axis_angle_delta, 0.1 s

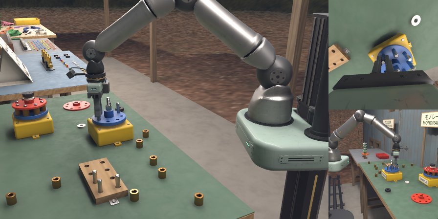R 646 -65 113, 0 0 -100, 2 -100 0, 10. Base. Camera 434 1013 527, -3 -94 -35, -100 3 0

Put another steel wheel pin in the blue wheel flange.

rotation: -0.78 -0.16 -0.60 0.1; gripper: 2.2
